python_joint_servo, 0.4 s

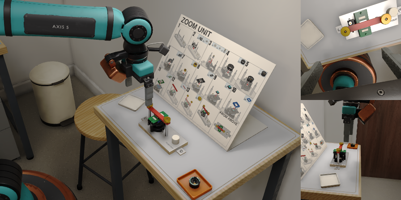R joints 32 -10 110 0 79 160, 480 -257 154, 1 -1 -100, -20 -98 1, 110. Camera -96 -921 814, 54 57 -62, 72 -69 -1
arm.servo_j([0.550, -0.177, 1.928, -0.001, 1.379, 2.790])
arm.gripper.move(0.110)

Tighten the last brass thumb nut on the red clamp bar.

arm.servo_j([0.564, -0.205, 1.923, -0.003, 1.417, 2.782])
